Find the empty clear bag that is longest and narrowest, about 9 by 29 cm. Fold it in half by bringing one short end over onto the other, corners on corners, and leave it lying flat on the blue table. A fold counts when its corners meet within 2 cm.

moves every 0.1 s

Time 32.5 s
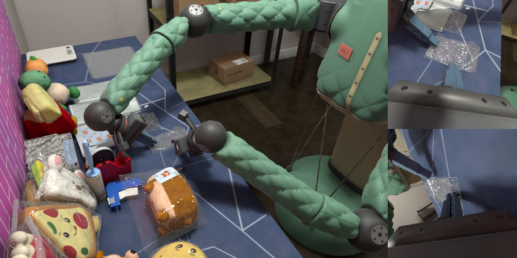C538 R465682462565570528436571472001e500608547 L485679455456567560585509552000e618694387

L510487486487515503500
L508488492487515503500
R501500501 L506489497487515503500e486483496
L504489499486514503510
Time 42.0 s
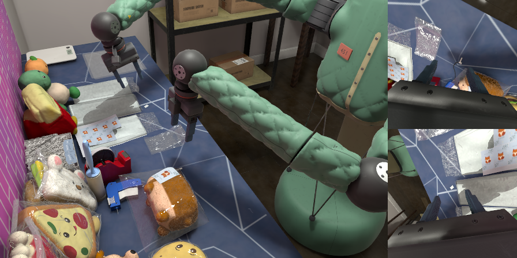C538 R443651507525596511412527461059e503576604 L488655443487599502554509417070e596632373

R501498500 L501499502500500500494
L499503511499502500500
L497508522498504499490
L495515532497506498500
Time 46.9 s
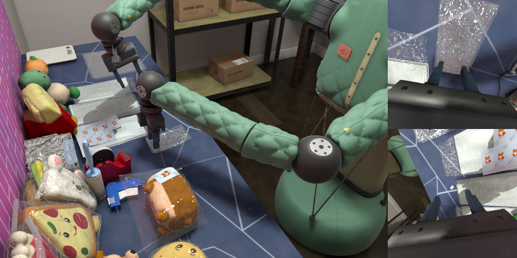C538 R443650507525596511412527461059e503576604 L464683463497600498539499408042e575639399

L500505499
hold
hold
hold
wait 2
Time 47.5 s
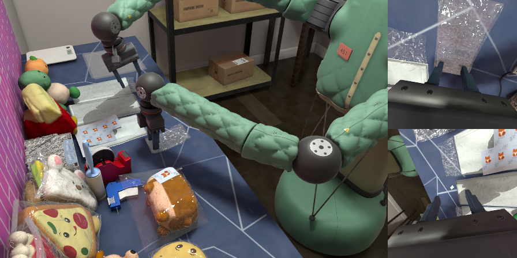C538 R443650507525596511412527461059e503576604 L464683462497600498539500408042e575639399

L501495500
L502487499500499500505
L504475498500499501500
L509468495500499502511
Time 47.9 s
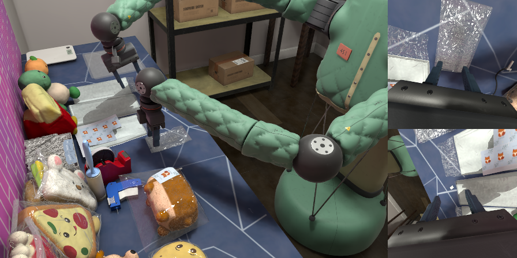C538 R443651507525596511412527461059e503576604 L464678462496600498540500408053e575637399

L518466489500498503500
L527468482501496504506e517497476
L532470479501495504500e523502472
L534473478502495503505e524501472
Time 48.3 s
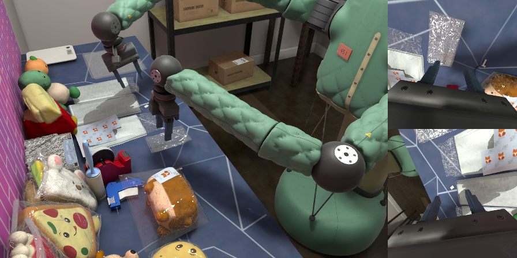C538 R443650507525596511412527461059e503576604 L475665455491600499545503411064e582634388

L535475478502495502500e524499473
L536477476502495502504
L537480476502495501500
L536483476502496501500
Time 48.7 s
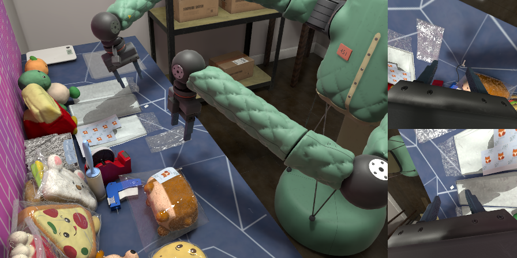C538 R443650507525596511412527461059e503576605 L489657446488599501551507414068e594632375

L532487479502496501500
L525491483502497500500
L515496490
L506498497501499500503
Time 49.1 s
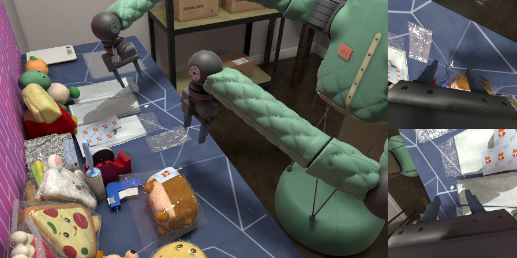C538 R443650507525596511412527461059e503576605 L498654440487599502554509416068e603632367

hold
R501498500
L501498499
hold
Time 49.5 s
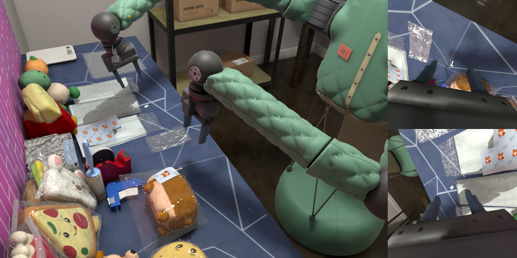C538 R443650507525596511412527461059e503576604 L498654440487599503554509417071e604633367

hold
hold
hold
hold
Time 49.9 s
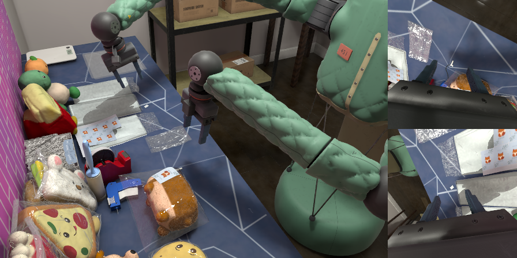C538 R443650507525596511412527461059e503576604 L498654440487599503554509417071e604633367

hold
hold
hold
hold
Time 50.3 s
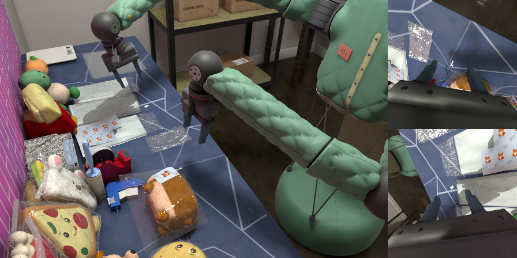C538 R443650507525596511412527461059e503576605 L498654440487599503554509417071e604633367

done
